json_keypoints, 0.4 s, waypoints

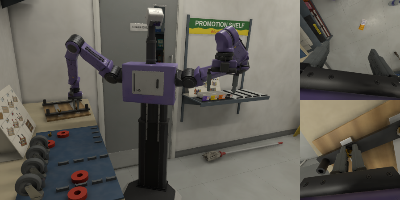R 20 -568 58, -1 0 -100, 45 -89 0, 14. L 437 392 357, 0 0 -100, 0 100 0, 94. Base. Camera 1355 276 550, -94 -20 -27, -21 98 2
{"right": {"points": [20.2, -567.7, 177.5, 11.9, -552.2, 57.6, 27.3, -582.9, 57.4]}, "left": {"points": [436.6, 392.3, 476.9, 436.6, 449.2, 356.9, 436.6, 335.2, 356.9]}, "base": [0.0, 0.0, 0.000]}

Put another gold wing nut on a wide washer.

{"right": {"points": [21.2, -568.3, 175.4, 7.4, -541.0, 55.6, 33.7, -595.2, 55.3]}, "left": {"points": [436.6, 391.5, 477.1, 436.8, 448.5, 357.1, 436.8, 334.5, 357.1]}}
